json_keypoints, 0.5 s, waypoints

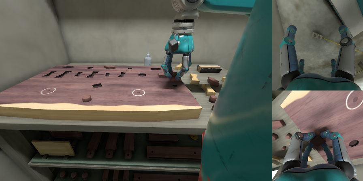R 248 -439 894, -2 -1 -100, 80 -59 -1, 27, tips 0 -18 122, 19 0 122, 0 23 122, -22 0 123. L 45 375 378, 0 0 -100, 0 -100 0, 126, tips 0 73 123, 73 0 123, 0 -73 123, -73 0 123. Base. Head -52 30. Camera 132 -71 1040, 53 -68 -50, -79 -61 0
{"right": {"points": [250.2, -438.0, 1013.6, 229.4, -425.3, 893.8, 267.3, -453.4, 893.5], "thumb": [0.0, -18.0, 122.5], "index": [18.8, 0.0, 122.4], "middle": [0.0, 22.6, 122.3], "ring": [-21.9, 0.0, 122.6]}, "left": {"points": [44.6, 375.0, 498.4, 44.4, 301.9, 378.5, 44.7, 448.0, 378.4], "thumb": [0.0, 72.7, 123.1], "index": [72.8, 0.0, 123.1], "middle": [0.0, -72.8, 123.1], "ring": [-72.8, 0.0, 123.1]}, "base": [0.0, 0.0, 0.000], "head": [-0.909, 0.527]}

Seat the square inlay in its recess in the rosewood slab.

{"right": {"points": [419.2, -325.2, 1012.3, 403.5, -318.6, 892.4, 432.5, -333.6, 892.2], "thumb": [0.0, -9.2, 118.6], "index": [6.7, 0.0, 116.8], "middle": [0.0, 10.4, 117.5], "ring": [-9.7, 0.0, 117.6]}, "left": {"points": [44.6, 374.9, 498.4, 44.3, 301.7, 378.5, 44.7, 447.8, 378.3]}, "base": [0.0, -0.2, 0.000]}
